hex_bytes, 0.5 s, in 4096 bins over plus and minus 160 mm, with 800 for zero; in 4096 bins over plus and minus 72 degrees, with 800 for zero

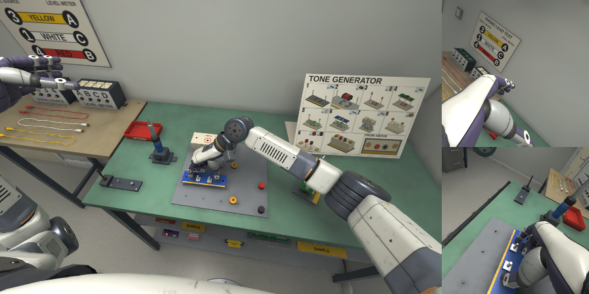R -59 555 332, -4 97 -25, -99 0 13, 44, tips 15 7 125, 15 87 125, 7 44 74, -10 40 66, -21 39 60. L -335 199 372, 67 33 67, 69 6 -72, 96, tips 15 12 123, 21 -106 124, 4 -106 125, -13 -107 122, -28 -104 102. Base. Camera 1446, 0 76 65, 100 0 0

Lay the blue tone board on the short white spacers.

7FF80180E800800800A3A8008438027FD77A7FA800800800800800800800800800800800800800800800000800800800800800800800800800800800800800800800800800800
